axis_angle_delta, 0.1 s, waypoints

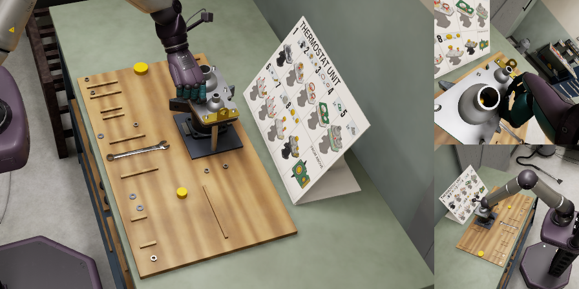R 563 29 980, 0 0 -100, 18 -98 0, 5, tips 18 32 106, 18 61 108, 6 45 63, -10 43 56, -22 42 51. Base. Camera 175 -1045 2104, 26 61 -75, 94 -35 5

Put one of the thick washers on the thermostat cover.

position: 0.0 0.0 -0.1; rotation: -0.18 0.84 -0.51 0.2; gripper: 0.5; thumb: 0.0 -0.1 0.0; index: 0.0 0.1 0.0; middle: 0.0 0.0 0.0; ring: 0.0 -0.1 0.1; little: 0.0 0.0 0.0
base: 0.0 0.0 0.0
